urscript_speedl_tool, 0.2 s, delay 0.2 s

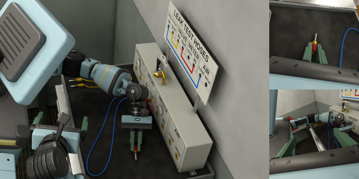R -131 729 663, 1 29 96, 100 5 -2, 110. L 99 1056 838, 2 68 -73, -100 0 -4, 13. Camera 1072, 6 67 74, 100 -9 0

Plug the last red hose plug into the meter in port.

speedl(in_tool([0.000, 0.000, 0.000, 0.00, 0.00, 0.00]), a=5) # right
rq_move(0) # right
speedl(in_tool([0.009, -0.012, -0.031, 0.49, 0.00, -0.47]), a=5) # left
rq_move(255) # left
